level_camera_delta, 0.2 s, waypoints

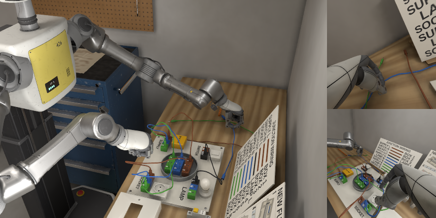R -100 746 849, -1 93 36, 100 0 4, 14, tips 15 30 134, 16 72 136, 7 47 80, -11 44 71. L 297 935 1222, 1 100 0, -100 1 2, 0, tips 19 -47 123, 20 -58 125, 7 -48 68, -11 -46 60. Base. Camera 966, -2 56 83, 100 3 0

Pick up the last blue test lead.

R500500500500500500499t500500500i500499500m500500500r500500500 L511460531499513496501t502483491i502516490m500500500r500500500 B500500500
